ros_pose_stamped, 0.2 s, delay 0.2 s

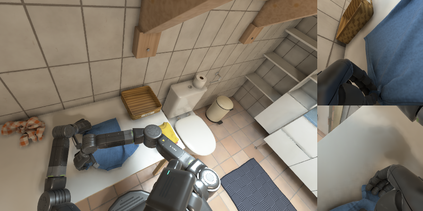R 421 184 24, 1 -34 -94, -3 94 -34, 35, tips 15 22 124, 21 72 125, 4 72 125, -13 73 122, -28 74 110. L 631 148 27, 28 2 -96, -29 96 -7, 0, tips 15 -41 123, 20 -56 125, 4 -54 125, -12 -50 122, -27 -52 110. Base. Camera 82 175 994, 45 -47 -76, -48 -84 23
right_pose: {position: {x: 0.4206, y: 0.1843, z: 0.0244}, orientation: {x: -0.017, y: 0.985, z: -0.172, w: 0.003}}
right_gripper: {position: 0.0350}
right_thumb: {thumb_x: 0.0154, thumb_y: 0.0218, thumb_z: 0.1245}
right_index: {index_x: 0.0210, index_y: 0.0721, index_z: 0.1252}
right_middle: {middle_x: 0.0036, middle_y: 0.0717, middle_z: 0.1255}
right_ring: {ring_x: -0.0126, ring_y: 0.0726, ring_z: 0.1217}
right_little: {little_x: -0.0277, little_y: 0.0740, little_z: 0.1097}
left_pose: {position: {x: 0.6313, y: 0.1477, z: 0.0274}, orientation: {x: -0.149, y: 0.979, z: -0.012, w: 0.140}}
left_gripper: {position: 0.0000}
left_thumb: {thumb_x: 0.0153, thumb_y: -0.0413, thumb_z: 0.1228}
left_index: {index_x: 0.0203, index_y: -0.0557, index_z: 0.1253}
left_middle: {middle_x: 0.0040, middle_y: -0.0538, middle_z: 0.1248}
left_ring: {ring_x: -0.0123, ring_y: -0.0496, ring_z: 0.1220}
left_little: {little_x: -0.0272, little_y: -0.0519, little_z: 0.1096}
base: {forward: 0.0000, left: 0.0000, turn_left: 0.000}

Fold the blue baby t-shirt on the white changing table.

right_pose: {position: {x: 0.4209, y: 0.1965, z: 0.0241}, orientation: {x: -0.016, y: 0.985, z: -0.172, w: 0.004}}
right_gripper: {position: 0.0353}
right_thumb: {thumb_x: 0.0155, thumb_y: 0.0218, thumb_z: 0.1245}
right_index: {index_x: 0.0211, index_y: 0.0735, index_z: 0.1254}
right_middle: {middle_x: 0.0037, middle_y: 0.0719, middle_z: 0.1255}
right_ring: {ring_x: -0.0126, ring_y: 0.0727, ring_z: 0.1217}
right_little: {little_x: -0.0276, little_y: 0.0733, little_z: 0.1097}
left_gripper: {position: 0.0001}
left_thumb: {thumb_x: 0.0162, thumb_y: -0.0494, thumb_z: 0.1197}
left_index: {index_x: 0.0204, index_y: -0.0488, index_z: 0.1233}
left_middle: {middle_x: 0.0043, middle_y: -0.0526, middle_z: 0.1239}
left_ring: {ring_x: -0.0123, ring_y: -0.0500, ring_z: 0.1220}
left_little: {little_x: -0.0271, little_y: -0.0518, little_z: 0.1096}
